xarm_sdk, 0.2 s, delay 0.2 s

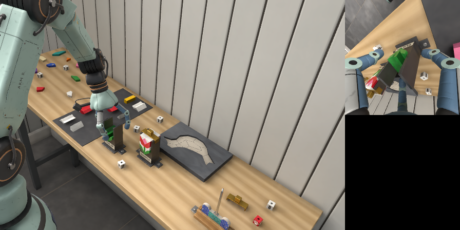R 377 58 73, -1 -38 -93, 87 45 -19, 87, tips 0 -52 147, 45 26 147, -45 26 147. Base. Camera -158 -640 820, 62 50 -61, 67 -74 8
arm.set_servo_cartesian([377.0, 58.1, 72.7, -168.3, 19.1, 121.1])
arm.set_gripper_position(523)
arm.move_thumb(0.0, -51.7, 146.7)
arm.move_index(45.0, 26.1, 146.7)
arm.move_middle(-44.7, 25.6, 146.7)
base.move(0.0, 0.0, 0.0)

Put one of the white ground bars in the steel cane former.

arm.set_servo_cartesian([369.0, 103.8, 124.9, -174.8, 9.1, 119.5])
arm.set_gripper_position(436)
arm.move_thumb(0.0, -43.9, 146.2)
arm.move_index(37.3, 21.4, 146.2)
arm.move_middle(-37.0, 21.5, 146.2)
base.move(0.0, -0.1, 0.0)
